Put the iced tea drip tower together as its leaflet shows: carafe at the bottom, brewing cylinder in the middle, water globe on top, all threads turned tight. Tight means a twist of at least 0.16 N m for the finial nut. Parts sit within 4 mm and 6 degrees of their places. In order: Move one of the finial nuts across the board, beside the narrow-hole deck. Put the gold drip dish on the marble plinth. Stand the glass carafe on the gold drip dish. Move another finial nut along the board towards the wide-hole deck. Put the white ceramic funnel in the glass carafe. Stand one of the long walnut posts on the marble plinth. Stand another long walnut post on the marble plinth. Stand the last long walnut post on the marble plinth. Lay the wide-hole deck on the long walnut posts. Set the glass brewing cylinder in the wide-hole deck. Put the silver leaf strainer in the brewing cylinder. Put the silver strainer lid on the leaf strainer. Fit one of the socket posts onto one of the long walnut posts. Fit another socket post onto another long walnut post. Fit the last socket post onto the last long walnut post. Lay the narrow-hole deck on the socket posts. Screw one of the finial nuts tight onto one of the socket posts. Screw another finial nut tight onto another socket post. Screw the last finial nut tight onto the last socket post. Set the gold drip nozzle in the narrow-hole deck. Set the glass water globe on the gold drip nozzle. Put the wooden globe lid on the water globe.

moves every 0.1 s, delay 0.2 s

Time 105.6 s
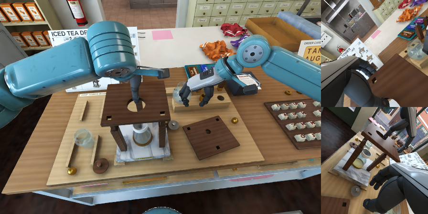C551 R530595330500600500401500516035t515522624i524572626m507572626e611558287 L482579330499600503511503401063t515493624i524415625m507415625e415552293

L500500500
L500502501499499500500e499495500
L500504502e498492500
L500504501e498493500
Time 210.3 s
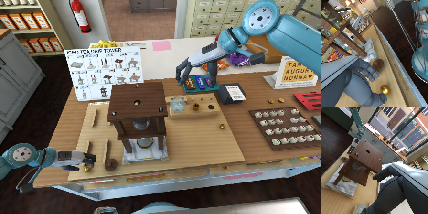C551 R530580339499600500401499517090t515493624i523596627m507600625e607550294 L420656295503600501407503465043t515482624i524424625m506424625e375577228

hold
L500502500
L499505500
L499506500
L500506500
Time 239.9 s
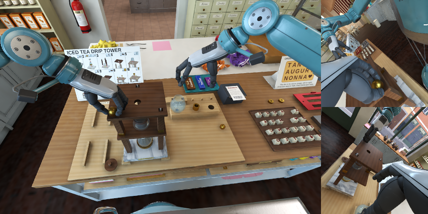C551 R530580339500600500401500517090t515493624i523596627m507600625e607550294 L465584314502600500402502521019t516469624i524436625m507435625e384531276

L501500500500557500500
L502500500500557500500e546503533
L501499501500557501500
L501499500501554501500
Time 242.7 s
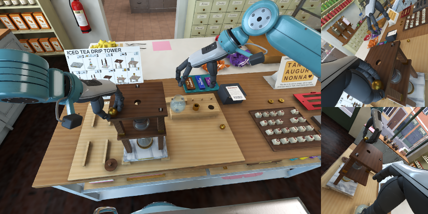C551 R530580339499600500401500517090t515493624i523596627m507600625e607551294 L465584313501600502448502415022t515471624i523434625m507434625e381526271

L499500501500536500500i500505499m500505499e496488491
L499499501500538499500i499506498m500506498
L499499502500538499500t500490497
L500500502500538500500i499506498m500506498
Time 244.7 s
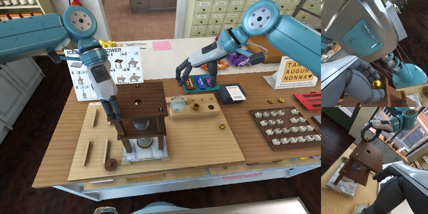C551 R530580339499600500401499517090t515493624i523596627m507600625e607551294 L465584314502600499423502564027t516473624i524432625m506431625e398534288

L500500499500444500500t499502500m500499500e464489465
Re500498500 L499500500501445499500t499502500i500499500
L500500499501450499500
L501499498501458499500e491475481
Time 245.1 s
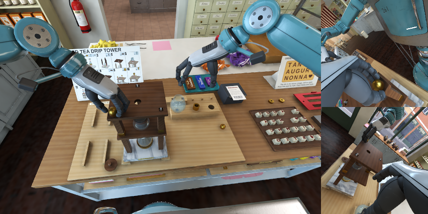C551 R530579339499600500401499517090t515493624i523596627m507600625e607551294 L464584314502600501401502489031t515476624i524430625m506430625e383529274

L501500498500463499500
L500499499500465499500t500496500i500503500m500504500e499488493
L501500499500465500500e498504500
L501500499500463500500i500504500m500505500e502515508
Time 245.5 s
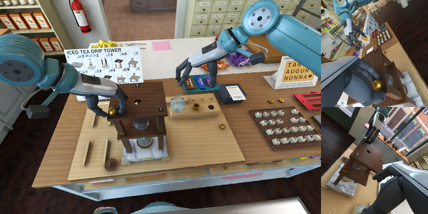C551 R530580339499600500401499517090t515493624i523596627m507600625e607550294 L465584313502600502417502444030t515475624i524431625m506431625e380520268

L501499501501468499500t500497500i500504500m500504500e505517511
L501499502501481499500t500497500i500504500m500499500
L500500501500499500500i499500500m500501499
L499500499499519500500t501493498i499501499m500503498
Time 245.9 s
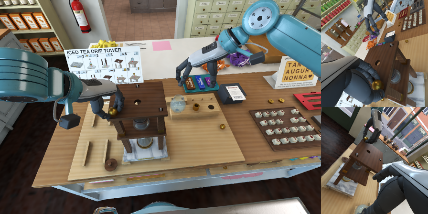C551 R530580339499600500401500517090t515493624i523596627m507600625e607550294 L465584313501600503448503415023t515472624i524435625m506434625e381526271

L499500500500532500500t501495498m500503499e494491489
L499500501500537500500t500495498m500503499
L499499501500536500500t499495498i500503499m500504499
L500500501500536499500t499493499i500504499
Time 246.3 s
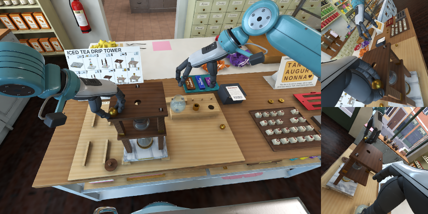C551 R530580339500600500401500517090t515493624i523596627m507600625e607550294 L465585313501600501419502441021t516470623i523434625m506435625e380524268

L500500501500538500500t499492498i500505499m500504499
L500499501500543500500e511513518
L501499501500548499500t500491498i499506499m500505499
L501499501500552499500e527513531
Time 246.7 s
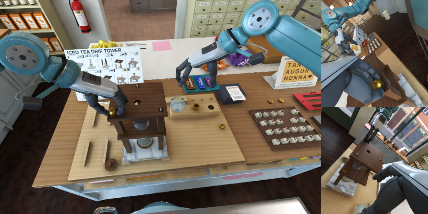C551 R530580339500600500401500517090t515493624i523596627m507600625e607550294 L464584314502600500400502493020t516469623i524434625m506435625e382529273

L501499500500555500500i499507499
L501499500500557500500t500490497m500506498e541506534
L501500500500557500500
L501500500501557501500e546498527
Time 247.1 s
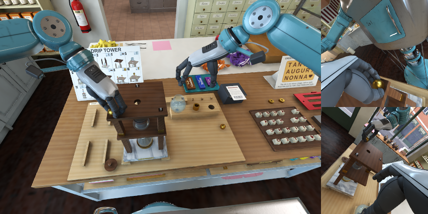C551 R530579339500600500401500517090t515493624i523596627m507600625e607550294 L465584314503600498433504574019t516470624i524435625m507436625e396533286

L501499500501554501500t500492498i499505499m500504499
L500499500500535501500t500497499i500502499m500501499
L500500500500511501500t500501500i500499500m500499500
L499500500501482501500i500499500m500499500e487497494
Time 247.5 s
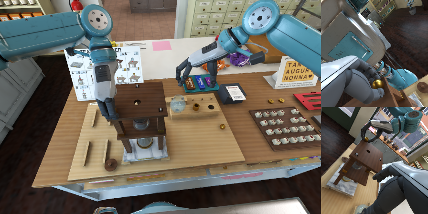C551 R530580339500600500401500517090t515493624i523596627m507600625e607550294 L465584314501600496487504599020t516470624i524435625m507436625e412534295

L498500500501460501500t500501500i500498500m500498500
L498500500501449501500t500502500i500497500m500498500e460498479
L499500499500447500500t500504500i500496500m500496500
L499499499500446499500t500503500e457495469
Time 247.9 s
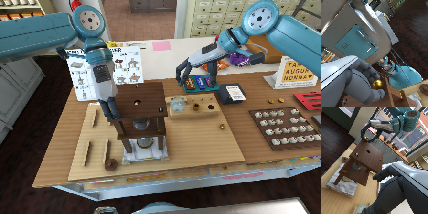C551 R530580339499600500401500517090t515493624i523596627m507600625e607550294 L465584314501600498444502583024t516472624i524432625m507433626e402533290

L499500499500446499500m500497500
L499500499500446500500t500501501
L499500499500447500500e472485468
L500500499501453499500t500501500e481479473
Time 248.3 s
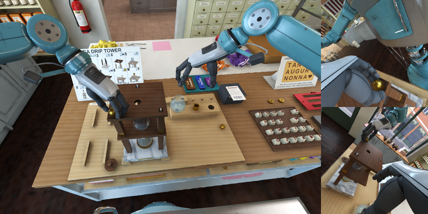C551 R530580339499600500401499517090t515493624i523596627m507600625e607550294 L465584314501600500400501509031t515476624i524429626m507430626e386531277

L501500499501459499500e490477481
L501500499500463499500
L501498499499464500500
L501499499498465502500e504491502
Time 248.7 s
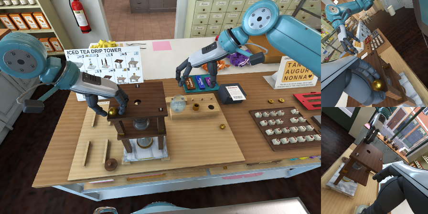C551 R530580339499600500401499517090t515493624i523596627m507600625e607550294 L465584314501600501410502457032t515476624i524429626m507430626e381522269

L501499500498467503500e506504509
L501499501499479501500
L500500501499492500500
hold
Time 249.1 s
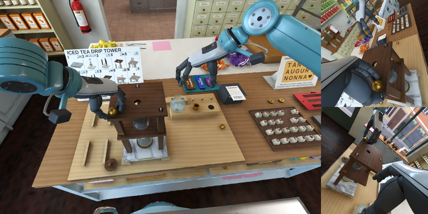C551 R530580339499600500401500517090t515493624i523596627m507600625e607550294 L465584313499600499437498423032t515476624i524429626m507430626e382521270

L500500500500500500500
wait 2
L500501500
L500502500
L500503500
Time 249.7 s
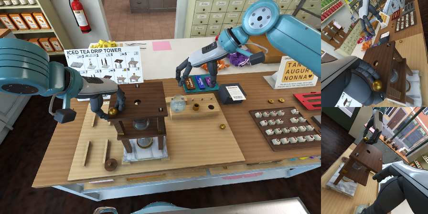C551 R530580339499600500401500517090t515493624i523596627m507600625e607550294 L465584313499600499437498422032t515476624i524429626m507430626e382521271

L500503500
L500500500
hold
hold
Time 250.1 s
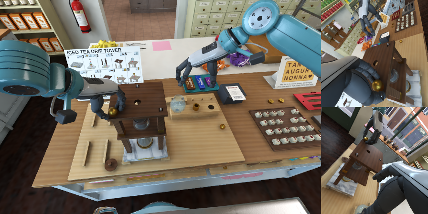C551 R530580339499600500401500517090t515493624i523596627m507600625e607550294 L465584313499600499437498422032t515476624i524430625m507430625e382521271

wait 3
L500499499502500498500
L500498498504500497500t500498500i500503500m500503500
L499498498t500492500i500509500m500509500
Lt500496500i500504500m500503500
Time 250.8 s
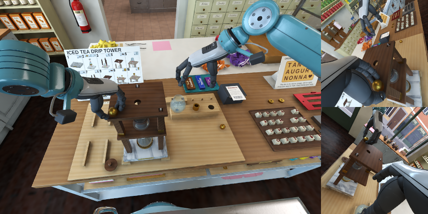C551 R530580339499600500401500517090t515493624i523596627m507600625e607550294 L465584313500600500437501422032t515476624i524429626m507430626e381522269

Lt500495499i499502499m500502499
Lt501489497i499504498m499505497
L500500500t502481494i499509497m499509496
hold
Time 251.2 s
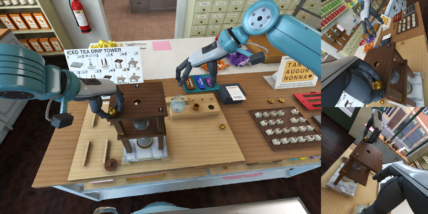C551 R530580339500600500401500517090t515493624i523596627m507600625e607550294 L465584313501600502437502422019t516469623i524435625m506435625e381522269

Lt501482494i499511497m500511496
hold
Lt501482494
Lt501481494
L500499500500502500500
L500500500500510500500
L500500500500519500500
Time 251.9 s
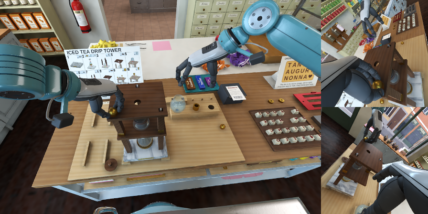C551 R530580339499600500401500517090t515493624i523596627m507600625e607550294 L465584313501600502436502423019t516470624i524436625m506435625e381522269

L500500500500524500500
L500499501500524499500
L500499501500524499500
L500499500500525500500
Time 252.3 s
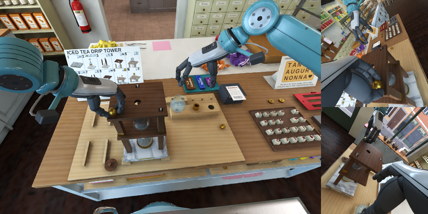C551 R530580339499600500401500517090t515493624i523596627m507600625e607550294 L465584313502600501416502446019t516470624i524436625m506436625e380523268

L500500500500525500500
L500500501500525500500
L500500500501525500500e507507511
L500500500501525500500
